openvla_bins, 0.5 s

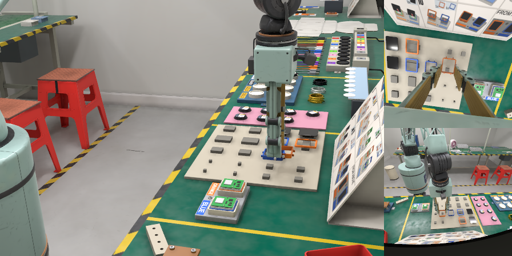R 198 34 1226, 6 92 38, -28 38 -88, 44. Camera 1371, -4 -93 -37

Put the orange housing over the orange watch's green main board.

59 153 75 128 128 128 59
